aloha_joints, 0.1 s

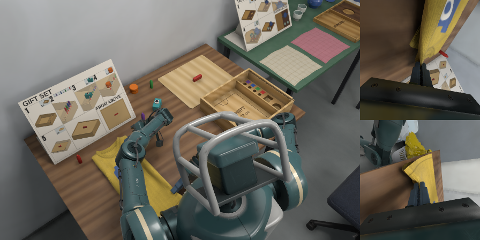R joints 67 44 -98 122 -77 29 -139, 285 27 44, -20 82 -53, -13 51 85, 3. L joints 85 -10 -117 43 65 -101 58, 588 110 45, 22 76 -62, -15 65 74, 3. Torso joints 320. Base. Camera -254 277 1172, 58 -29 -76, -44 -90 1
[1.478, -0.172, -2.043, 0.748, 1.136, -1.765, 1.008, 0.03, 1.167, 0.773, -1.709, 2.129, -1.338, 0.512, -2.433, 0.03, 0.320, 0.000, 0.000, 0.000]

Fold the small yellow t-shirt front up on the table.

[1.468, -0.180, -2.046, 0.728, 1.131, -1.759, 1.001, 0.00, 1.212, 0.754, -1.746, 2.139, -1.419, 0.517, -2.333, 0.03, 0.320, 0.000, 0.000, 0.000]
